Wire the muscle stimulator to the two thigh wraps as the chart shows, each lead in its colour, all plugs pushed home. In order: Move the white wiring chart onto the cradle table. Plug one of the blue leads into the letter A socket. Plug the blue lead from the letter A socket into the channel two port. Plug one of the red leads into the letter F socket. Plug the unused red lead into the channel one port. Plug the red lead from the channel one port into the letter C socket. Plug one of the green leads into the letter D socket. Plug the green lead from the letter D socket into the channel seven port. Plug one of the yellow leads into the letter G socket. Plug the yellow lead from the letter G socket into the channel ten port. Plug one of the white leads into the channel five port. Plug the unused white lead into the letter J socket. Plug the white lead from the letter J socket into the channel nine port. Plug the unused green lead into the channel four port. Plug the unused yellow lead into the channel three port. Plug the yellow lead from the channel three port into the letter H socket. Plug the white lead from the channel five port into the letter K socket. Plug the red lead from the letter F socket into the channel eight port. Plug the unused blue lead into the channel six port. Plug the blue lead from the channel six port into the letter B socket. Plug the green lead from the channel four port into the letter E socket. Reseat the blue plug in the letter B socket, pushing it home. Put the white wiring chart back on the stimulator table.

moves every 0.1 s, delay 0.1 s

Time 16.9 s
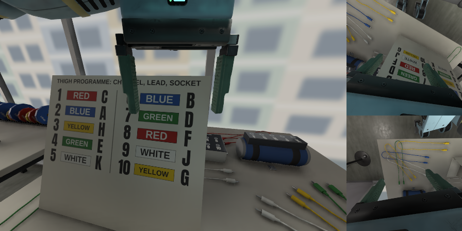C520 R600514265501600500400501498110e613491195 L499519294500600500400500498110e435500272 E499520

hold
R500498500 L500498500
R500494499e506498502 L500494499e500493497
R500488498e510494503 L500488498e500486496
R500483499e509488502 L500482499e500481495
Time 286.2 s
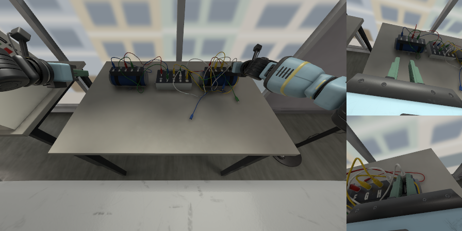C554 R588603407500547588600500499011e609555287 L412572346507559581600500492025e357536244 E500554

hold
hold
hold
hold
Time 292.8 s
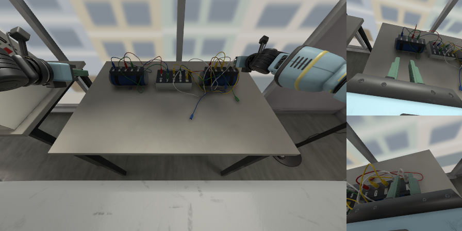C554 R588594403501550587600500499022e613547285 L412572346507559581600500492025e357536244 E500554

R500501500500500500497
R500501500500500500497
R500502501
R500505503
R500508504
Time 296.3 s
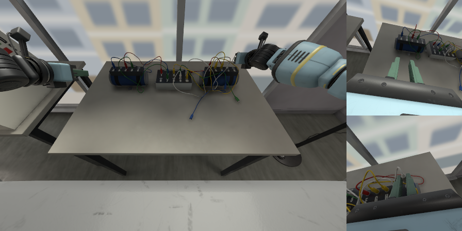C554 R588592407501550587600500499011e609547288 L412572346507559581600500492025e357536244 E500554

hold
hold
R501500504
R503500508501500499500
R504503511502500499500
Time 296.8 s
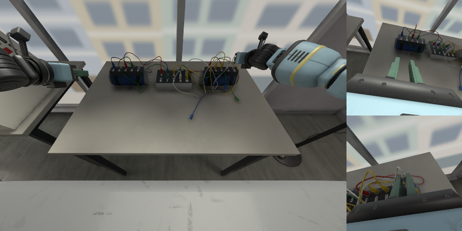C554 R588592408501550587600500499011e608547288 L412572346507559581600500492025e357536244 E500554

R504507511502500500500
R502511506
R502513500
R501509491
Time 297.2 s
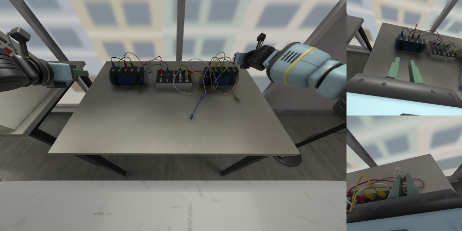C554 R589594411501548588600500499011e605549290 L412572346507559581600500492025e357536244 E500554

R501504484
R501502481
R500500481
R498500481
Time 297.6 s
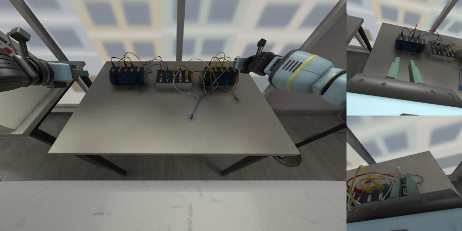C554 R590598406501548588600500499011e611551286 L412572346507559581600500492025e357536244 E500554

R497499482
R497497485
R498494489
R499490497
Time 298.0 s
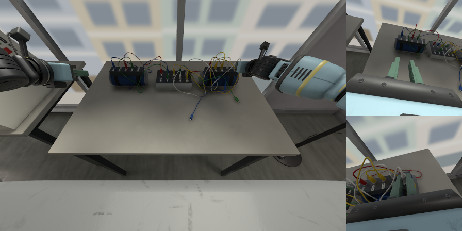C554 R589597398501548588600500499011e617551281 L412572346507559581600500492025e357536244 E500554

R499488504
R499493512
R499498517
R499501519
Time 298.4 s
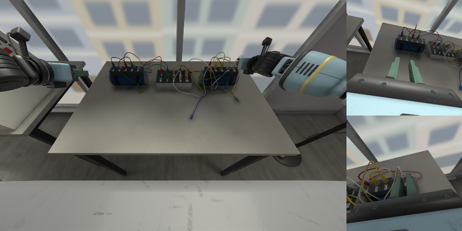C554 R588593400501548588600500499011e616549282 L412572346507559581600500492025e357536244 E500554

R499503517
R499505512
R500506508
R500504504
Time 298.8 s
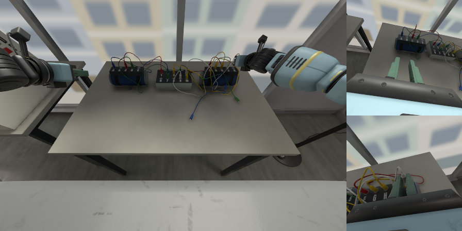C554 R588595406501548588600500499011e610549287 L412572346507559581600500492025e357536244 E500554

hold
hold
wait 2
R501502499
R501504498
